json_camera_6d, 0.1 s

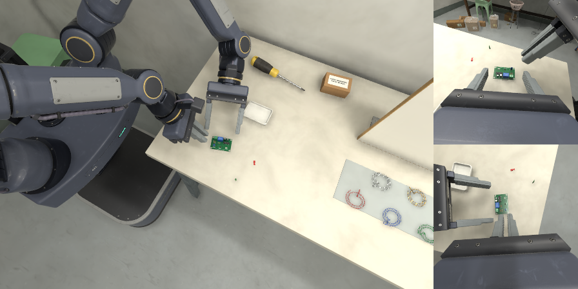R -38 -23 643, 50 41 76, -18 91 -38, 8. L 16 -48 675, -15 98 13, -98 -16 8, 77. Camera 649, -2 -38 -92
{"right": {"position": [-0.038, -0.023, 0.643], "rotation": [0.849, -0.055, -0.525, -0.175, 0.909, -0.378], "gripper": 0.008}, "left": {"position": [0.016, -0.048, 0.675], "rotation": [-0.104, 0.120, -0.987, -0.984, -0.157, 0.084], "gripper": 0.077}}

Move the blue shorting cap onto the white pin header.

{"right": {"position": [-0.030, -0.020, 0.645], "rotation": [0.906, -0.002, -0.423, -0.176, 0.908, -0.380], "gripper": 0.009}, "left": {"position": [0.014, -0.028, 0.678], "rotation": [-0.104, 0.120, -0.987, -0.984, -0.158, 0.084], "gripper": 0.077}}
